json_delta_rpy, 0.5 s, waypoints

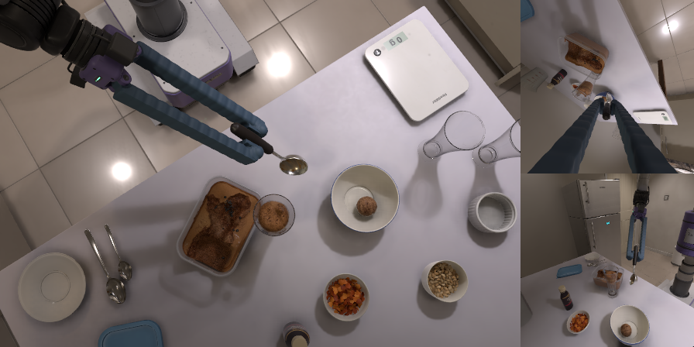R 765 -67 218, 63 46 -63, -71 67 -23, 20. Camera 945 -158 985, -15 9 -98, 55 84 0

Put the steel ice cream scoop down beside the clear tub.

{"arm": {"position": {"x": -34.3, "y": -64.8, "z": -7.3}, "rotation": {"roll": -12.8, "pitch": -11.7, "yaw": 13.3}, "grip": 0.00}}
